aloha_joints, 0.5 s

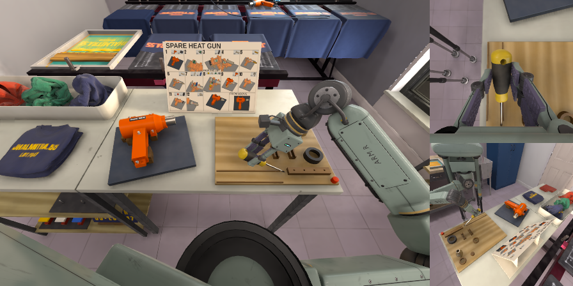R joints 74 81 -68 126 -59 95 -52, 551 20 114, -17 48 -86, 94 33 0, 33. Torso joints 610. Base. Head 20 50. Camera 228 26 535, 60 22 -77, 34 -94 0
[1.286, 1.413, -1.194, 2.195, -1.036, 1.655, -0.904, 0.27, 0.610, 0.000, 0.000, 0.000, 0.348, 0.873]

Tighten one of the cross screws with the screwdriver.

[1.325, 1.357, -1.148, 2.056, -0.916, 1.723, -1.015, 0.24, 0.610, 0.000, 0.000, 0.000, 0.349, 0.873]
